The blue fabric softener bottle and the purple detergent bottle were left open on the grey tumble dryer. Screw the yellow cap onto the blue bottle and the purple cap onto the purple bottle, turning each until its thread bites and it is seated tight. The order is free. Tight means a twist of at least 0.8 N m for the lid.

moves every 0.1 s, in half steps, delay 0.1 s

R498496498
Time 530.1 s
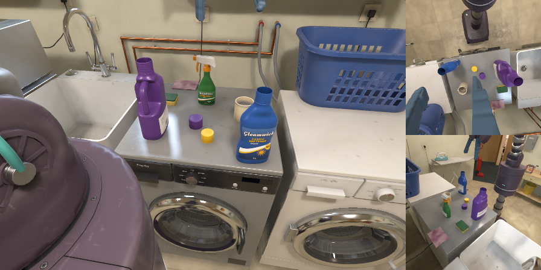C539 R500528388500600500401500515116e483424338

R498504498500498500500
R498518500500494500494
R497538507500488500500
R494560511500484500491
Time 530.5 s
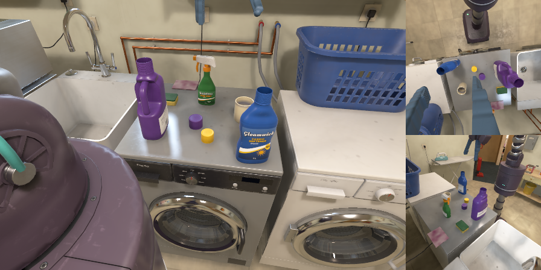C539 R500531389500600500401500512110e483425339

R492582512500478500500
R492596514502472500493
R493600516502470500500
R493604516504470499494
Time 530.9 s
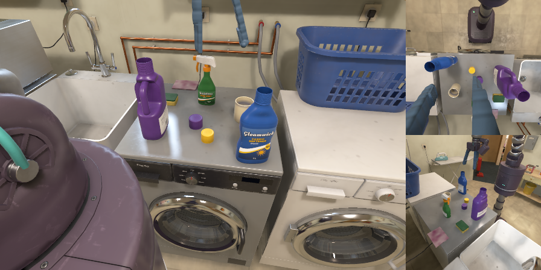C539 R499550392499600499400499494097e486435347

R492606514504470499500
R494604513504470499494
R494604513504472499500
R496602511504470497494
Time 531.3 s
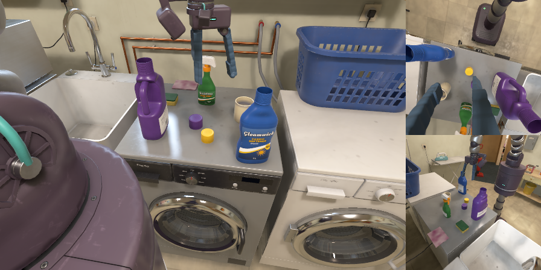C539 R498574396499600499404499472085e489450357

R496602511504470499500
R496604509504470499494
R498604511504472499500
R499602508504474499500
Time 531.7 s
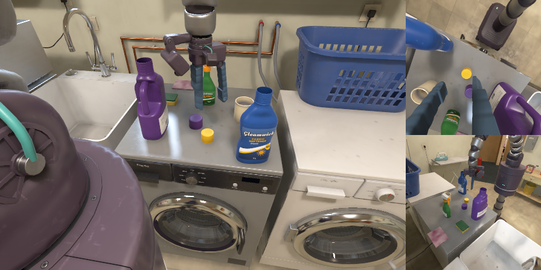C539 R497598398499600498413498451073e492468367

R499594506506478497500
R499580504506482497500
R498560500
R498538500504496499497
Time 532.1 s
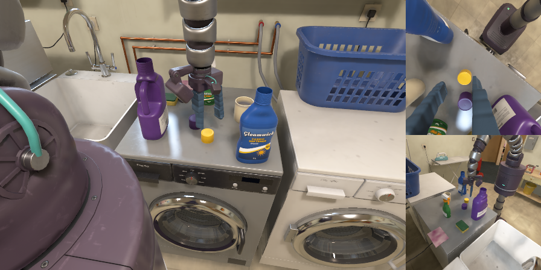C539 R497618400499600499421499438073e493485374

R500518498
R499506496
hold
hold
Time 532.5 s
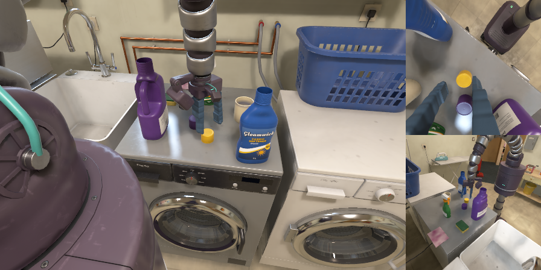C539 R497622400500600500422500438070e493490375

hold
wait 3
R498494498
hold
hold
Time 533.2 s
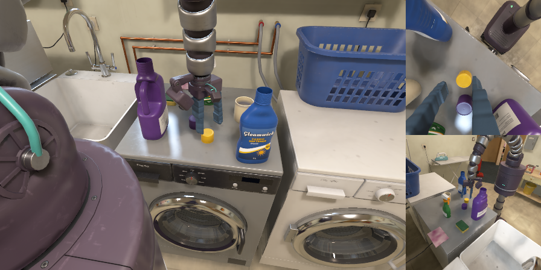C539 R497621400500600500422500438070e493490375

hold
R497506496
R497516496
R500528498
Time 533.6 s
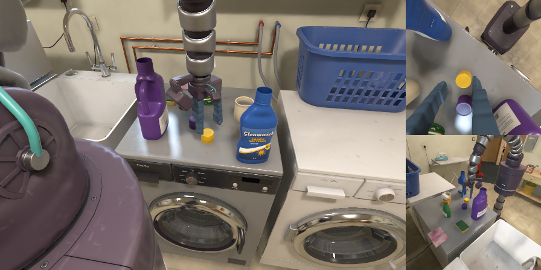C539 R497623400500600500422500438070e493490375

R500536498500500498500
R500538498
R498532500
R500524500
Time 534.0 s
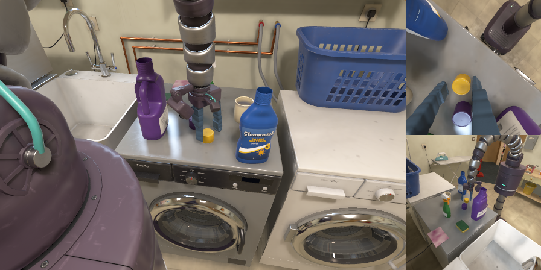C539 R497631400500600499422499438070e492498377

R500514500502500500485
R505504503
R507498505
R505496503
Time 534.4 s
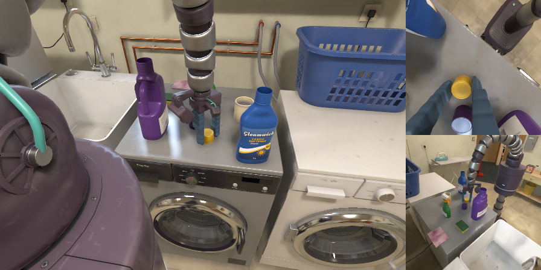C539 R498634400500600499422499438055e492502378

hold
R498496498502500498460
R500496498500500500460
R500496498500500500460
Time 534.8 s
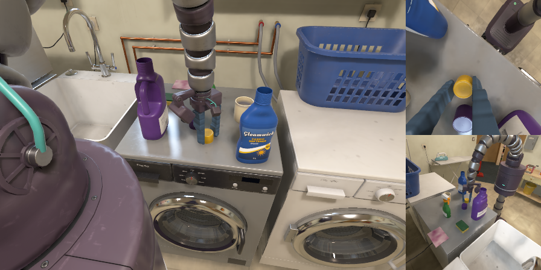C539 R498634401500600500422500438048e492502378

R500496500500500500490
R498496498500500500490
R498498498500500500490
hold
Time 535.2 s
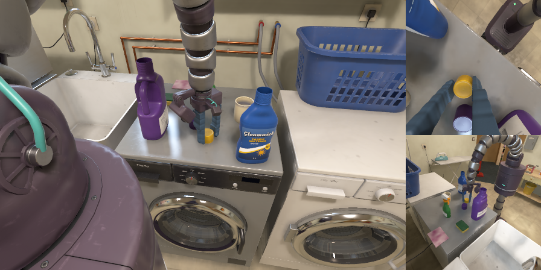C539 R498634401500600500422500438048e492502378

R500496498
R500496498
hold
hold
R498484498
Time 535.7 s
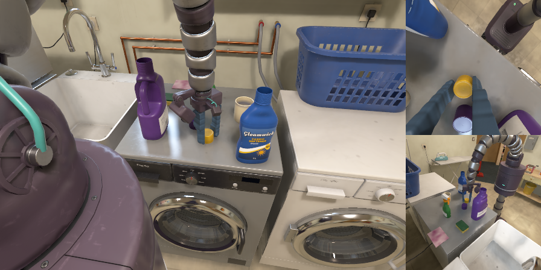C539 R498634401500600499422500438048e492502378

R498466498
R500442498
R500422498
R500398500
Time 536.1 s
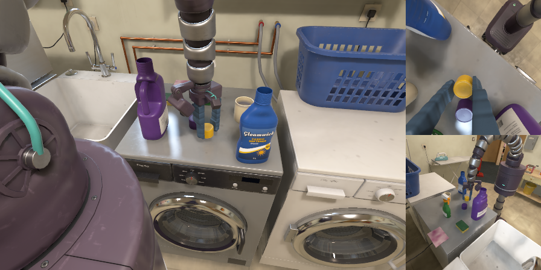C539 R498626401501600501422501438048e492495376

R498386498
R498382498
R500382498496498503500
R509386492498490500500
